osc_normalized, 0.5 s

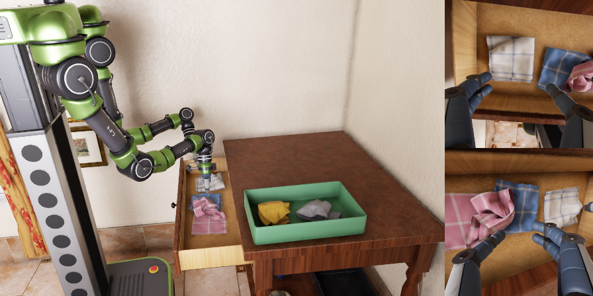R 459 104 737, 2 31 -95, 8 95 31, 43, tips 0 -31 146, 12 29 147, -12 29 146. L 443 286 762, 21 -2 -98, -8 -100 0, 90, tips 0 54 146, 12 -53 147, -12 -52 147. Base. Camera 363 -1187 1542, 12 89 -43, 99 -16 -5

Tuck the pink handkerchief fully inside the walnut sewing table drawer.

[-0.002, -0.028, 0.095, 0.032, -0.003, -0.001, 0.18, 0.000, -0.016, 0.000, 0.000, 0.016, 0.000, 0.000, 0.016, 0.000, 0.000, 0.000, 0.000, 0.000, 0.000, 0.000, -0.42, 0.000, 0.000, 0.000, 0.000, 0.000, 0.000, 0.000, 0.000, 0.000, 0.000, 0.000, 0.000]
